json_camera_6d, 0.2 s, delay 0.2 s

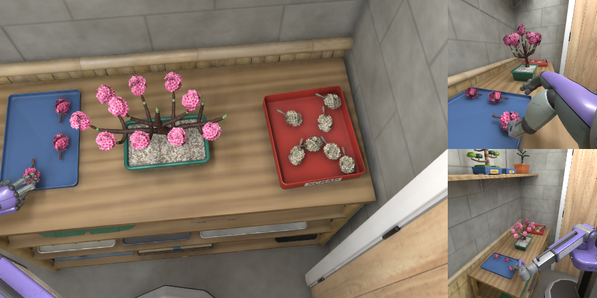R -570 87 1290, 16 -39 91, 96 -16 -24, 70, tips 15 5 122, 23 90 123, 6 90 123, -9 31 79, -18 32 70. Base. Camera 2053, 0 -39 -92
{"arm": {"position": [-0.570, 0.087, 1.290], "rotation": [-0.237, -0.906, -0.351, 0.958, -0.157, -0.240], "gripper": 0.070, "thumb": [0.015, 0.005, 0.122], "index": [0.023, 0.090, 0.123], "middle": [0.006, 0.090, 0.123], "ring": [-0.009, 0.031, 0.079], "little": [-0.018, 0.032, 0.070]}, "base": [0.000, 0.000, 0.000]}

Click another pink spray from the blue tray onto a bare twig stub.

{"arm": {"position": [-0.572, 0.091, 1.310], "rotation": [-0.238, -0.906, -0.351, 0.959, -0.162, -0.232], "gripper": 0.070, "thumb": [0.015, 0.005, 0.122], "index": [0.024, 0.091, 0.123], "middle": [0.006, 0.091, 0.123], "ring": [-0.008, 0.031, 0.078], "little": [-0.018, 0.032, 0.071]}, "base": [0.000, 0.000, 0.000]}
